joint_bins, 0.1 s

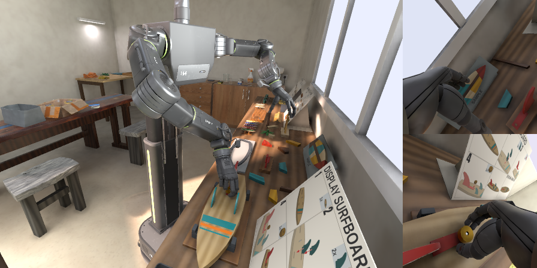R joints 66 30 -119 103 23 -80 132, 441 -147 67, 0 0 -100, 85 -53 0, 34, tips 13 16 104, 20 62 105, 5 63 106, -8 33 56, -18 32 50. L joints 94 73 -117 134 36 -60 79, 433 254 261, -1 0 -100, -100 -2 1, 81, tips 13 10 103, 18 -89 104, 3 -90 105, -11 -90 102, -24 -88 86. Torso joints 899. Base. Camera 738 -643 517, -61 69 -39, 75 66 2

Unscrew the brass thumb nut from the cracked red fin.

128 128 128 128 128 128 128 75 128 129 128 128 127 128 128 127 128 128 128 128 128 128 128 128 128 128 128 128 128 128 255 128 128 128 128 128 128 128 128 128 128 128 128 128 128 128 128 128 128 128
